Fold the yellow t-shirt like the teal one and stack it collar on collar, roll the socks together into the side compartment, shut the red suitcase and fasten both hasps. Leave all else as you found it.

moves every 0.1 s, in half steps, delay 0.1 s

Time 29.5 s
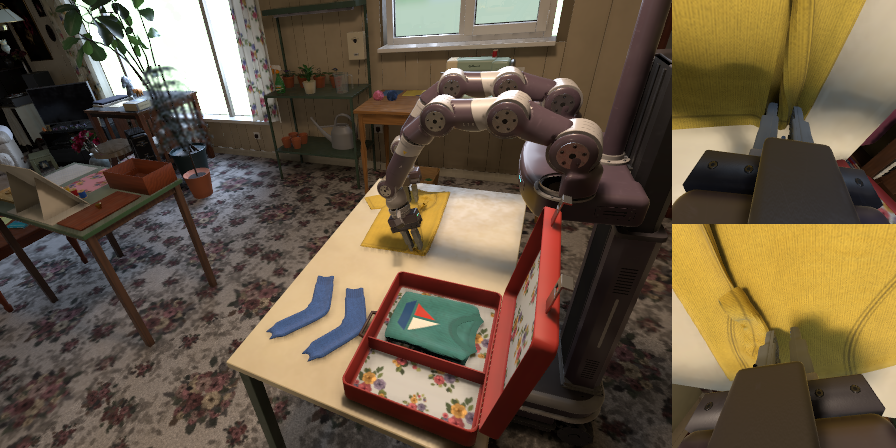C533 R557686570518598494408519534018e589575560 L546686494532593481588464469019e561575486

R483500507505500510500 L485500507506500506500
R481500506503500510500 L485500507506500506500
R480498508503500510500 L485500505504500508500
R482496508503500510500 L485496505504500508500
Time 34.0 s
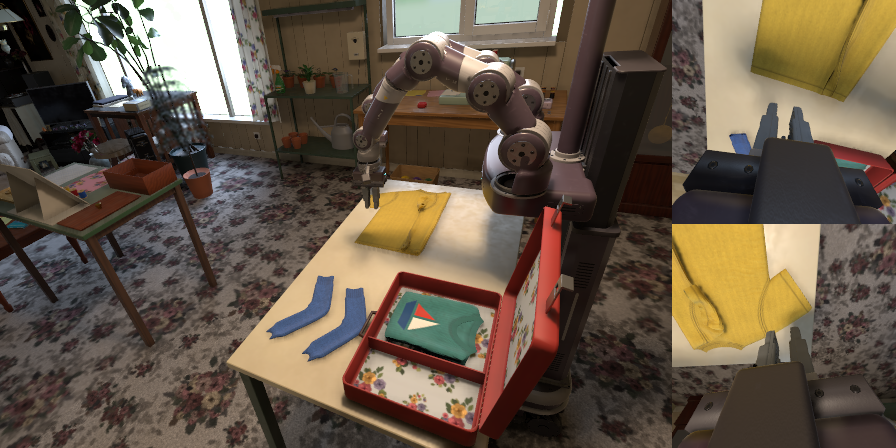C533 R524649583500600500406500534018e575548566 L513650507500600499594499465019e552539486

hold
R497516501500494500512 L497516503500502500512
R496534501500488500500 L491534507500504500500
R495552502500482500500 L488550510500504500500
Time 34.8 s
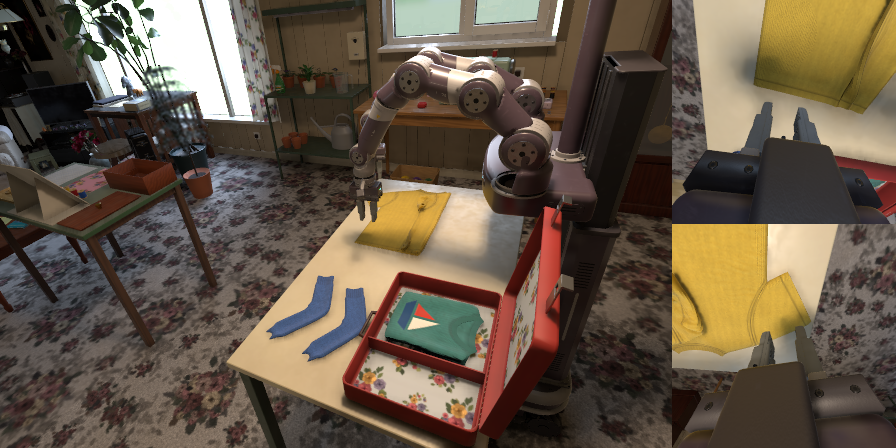C533 R521665583501600500401501517030e570558568 L509665511501600500592499461031e546550490

R488572504499476502500 L482570515500508500500
R490570503501476503500 L482568515502506501500
R490562503501478503500 L483562513501506503500
R493552502502480501500 L486554510501506503500
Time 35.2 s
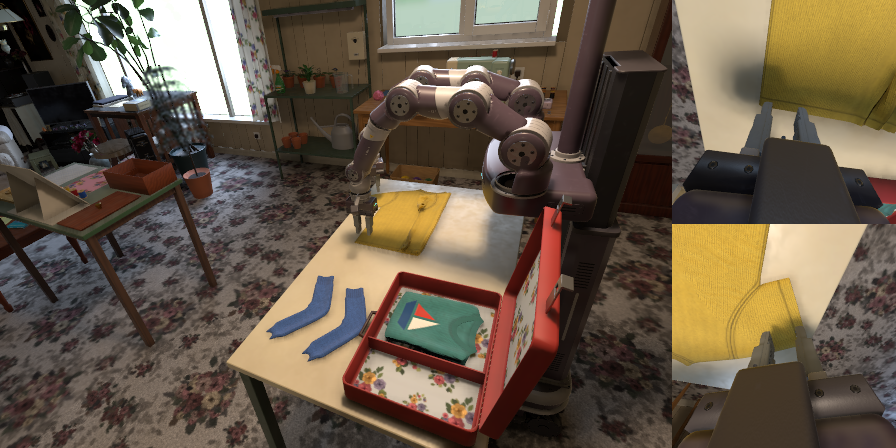C533 R519681584500600500400500497030e566575570 L504681514501600499590499455031e540568494

R495542502500484500500 L488542509
R497524501 L494522504502502501500
L499506502
R503496499501500503500
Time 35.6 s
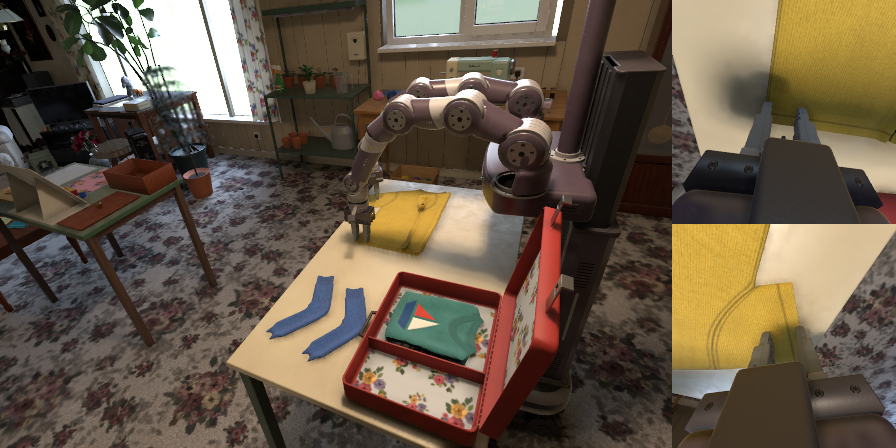C533 R517688585501600500401501490030e565581570 L502687515500600500589500453031e538574495

R503496499
hold
hold
R503500499 L503500499
R503502499 L503502499
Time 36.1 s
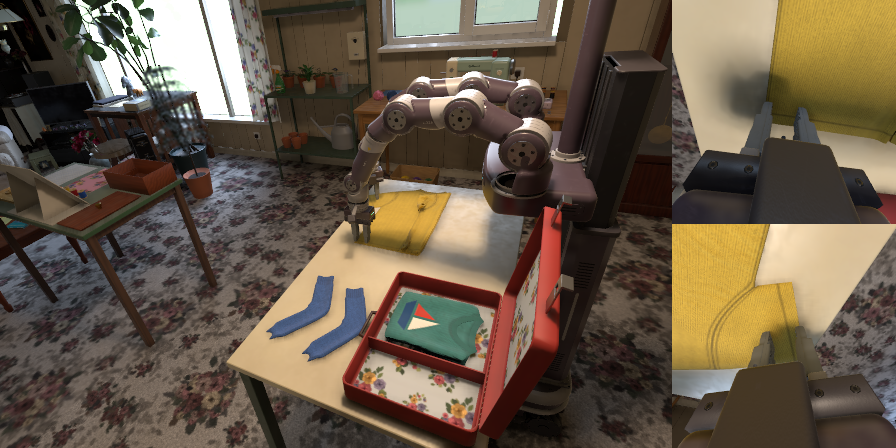C533 R518687585500600500401500490030e565581570 L502687515500600500589500453031e538574495

R503504499 L503504499
R501504498 L503504499
R501506498 L503506499
R503506499
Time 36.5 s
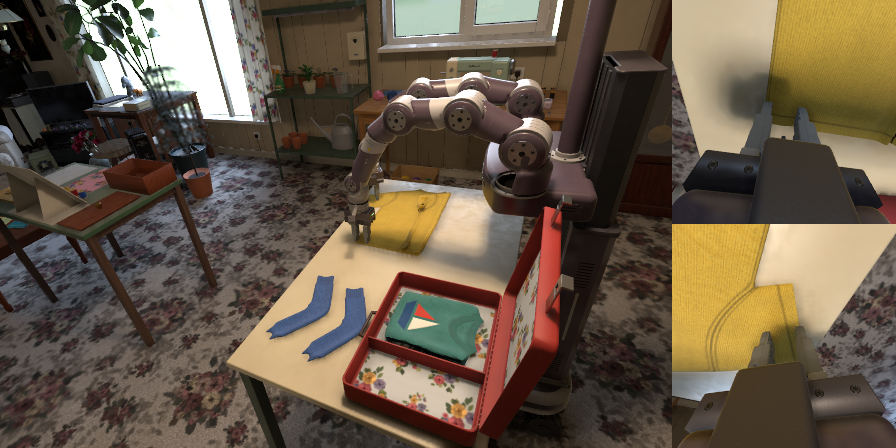C533 R518688585500600500401500490030e565582570 L502688515500600500589500453031e538575495

L503504499
hold
hold
R503506499
hold
R503504499
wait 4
L503502499
hold
hold
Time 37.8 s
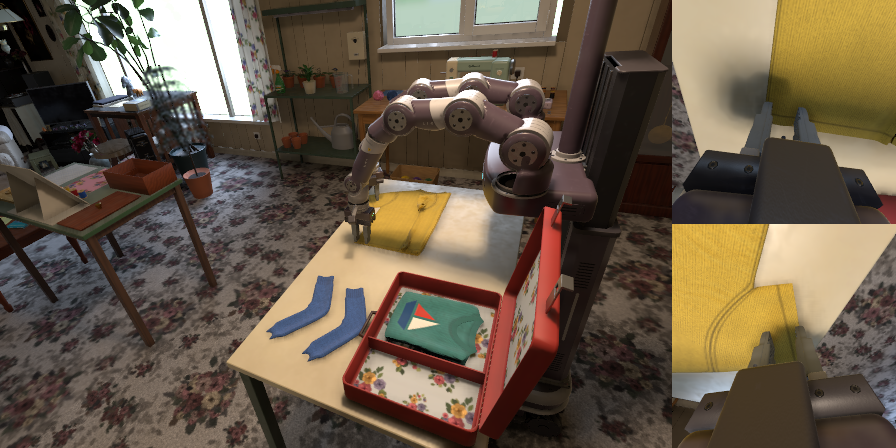C533 R518689585500600500401500490030e565582570 L502688515500600500589500453031e538575495

R503504499500500500492 L503504499500500500492
hold
R503504499500500500492 L503504499500500500492
L500504500
R503504499499500497494 L500504500500500500493
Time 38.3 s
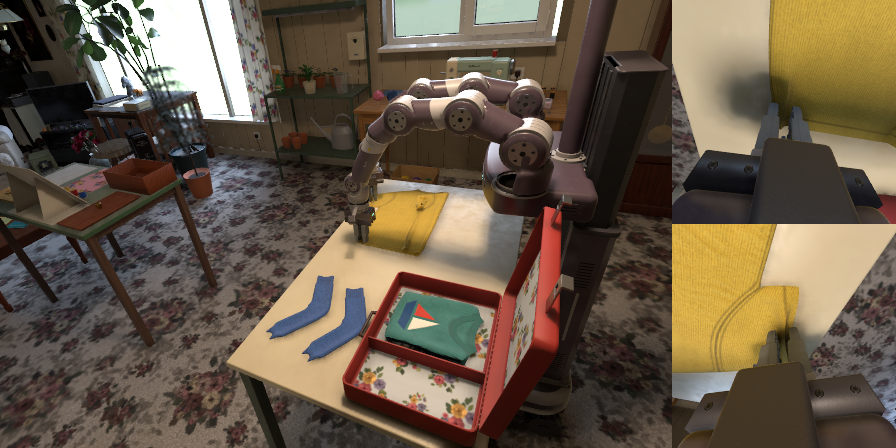C533 R517689585499600500401499490014e565582570 L502688515500600500589500453016e538575495

hold
R504506499500500500497 L503502499500500500497
hold
L503504499502500501497
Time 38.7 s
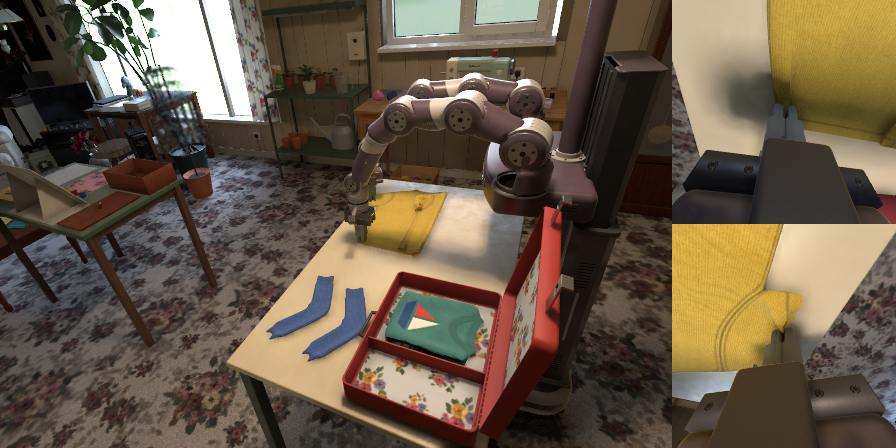C533 R517689585500600500401500490004e565582570 L502688515500600500589500453005e538575495

R504504499
R504504499501500498497
hold
R503506499
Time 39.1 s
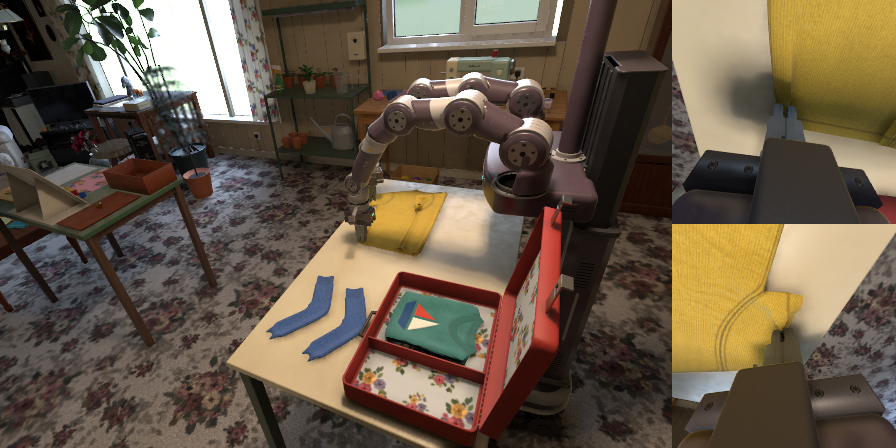C533 R517689585500600500401500490004e565582570 L502688515500600500589500453004e538575495

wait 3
R504504499
hold
hold
R503506499
hold
hold
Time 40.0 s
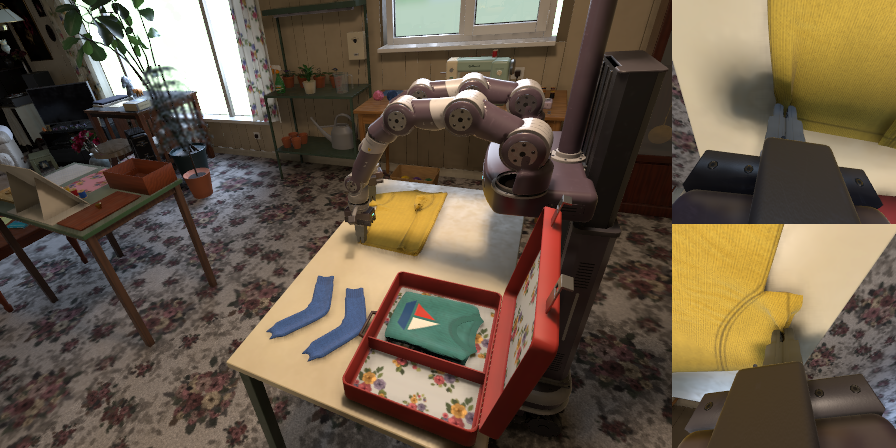C533 R517689585500600500401500490004e565583570 L502688515500600500589500453004e538575495

hold
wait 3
R510488495501508504500 L503496499501500503500
R515470493500516506500 L505490498504500508500
R519456490501520509500 L508486496505500510500
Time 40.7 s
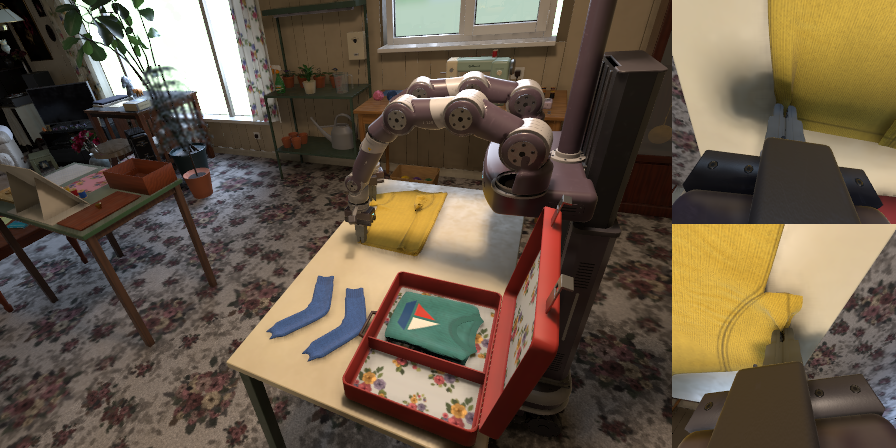C533 R519686584497600501400497495004e566577570 L502687515498600501588503453004e539573495

R521452489501520509500 L508482495505500510500
R524452485502520507500 L508482495505500508500
R524456485502520507500 L508484496505500508500
R527460484501518509500 L508486495505500508500
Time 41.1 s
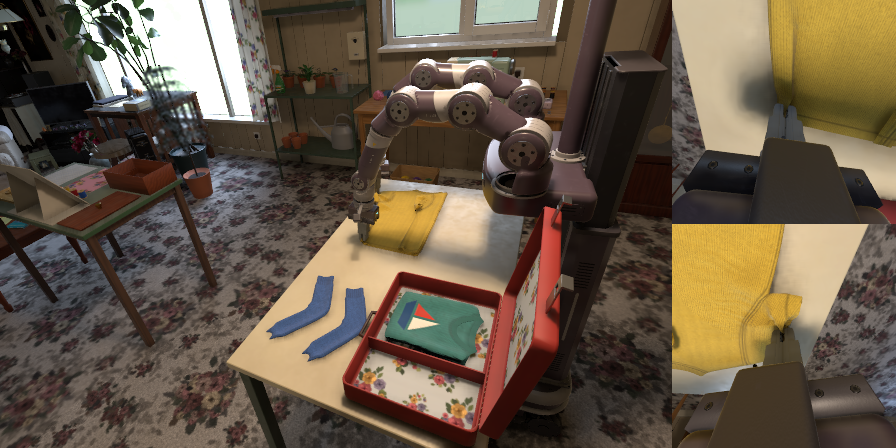C533 R523677582491600503401491509004e569564568 L504684514491599505588510454004e541568494

R530462483501518509500 L508484495505500510500
R532464482499518508500 L511484493505500510500
R535466481499520508500 L513486494505500508500
R535468481499520508500 L511488493505500508500
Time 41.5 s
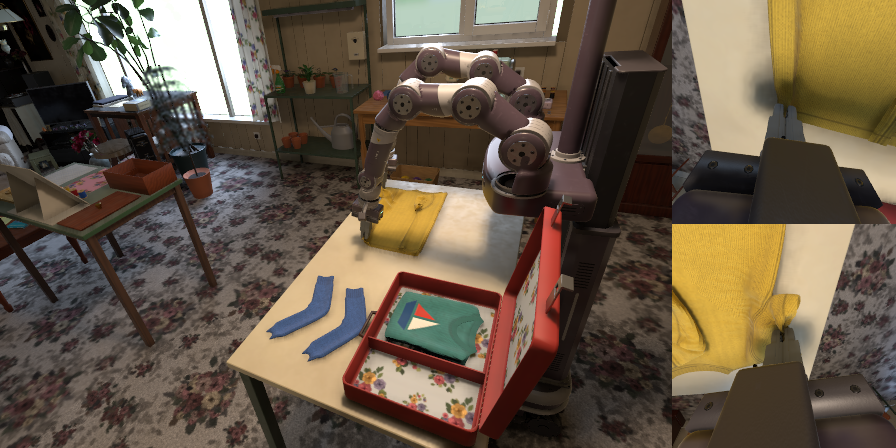C533 R529670579486599504403485520004e572556566 L506681513485599508587517454004e542564493

R537472479499518508500 L511490493505500508500
R537476479498518510500 L511490493507500511500
R540480478498518510500e513480494 L513492494507500511500e519494490
R540484476497518509500e521476489 L515492495505500508500e513500494
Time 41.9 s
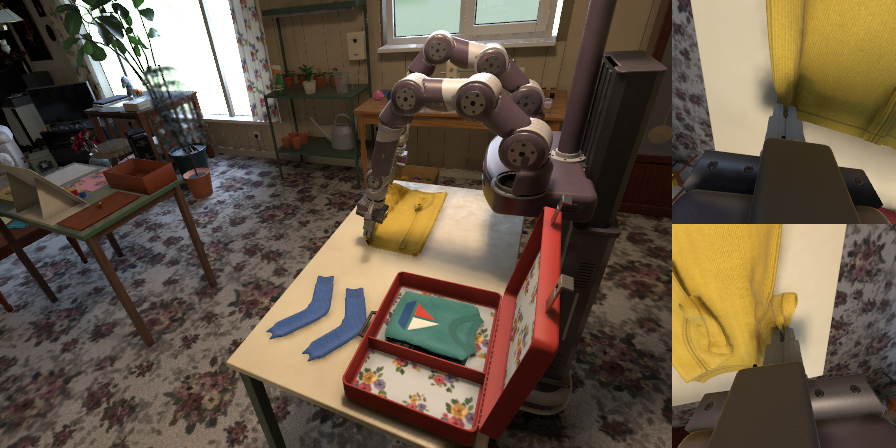C533 R537664574479597506409478535004e578545563 L508679512478597513586526455004e545560491

R540488476498518510500e512488491 L515494493505500508500e513494494
R542494477497518509500 L513494492505500510500
R540496476497518509500 L511494493505500510500
R540502476495518509500 L513498492505500508500
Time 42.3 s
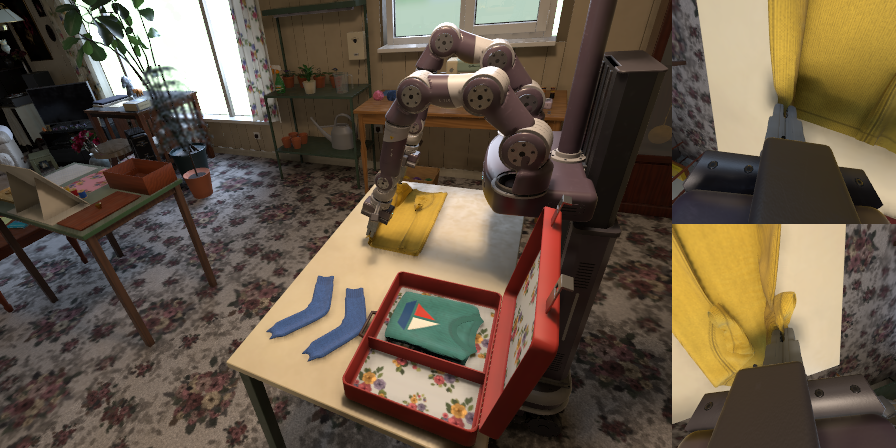C533 R544663571473596507415473546004e581542561 L510679511472595516584532456004e547559490

R540504476494518511500 L513498492505500508500
R539508476494518511500 L513502492505500510500
R538512478496518511500 L511502493505500510500
R537518479496518511500 L511502493507500511500
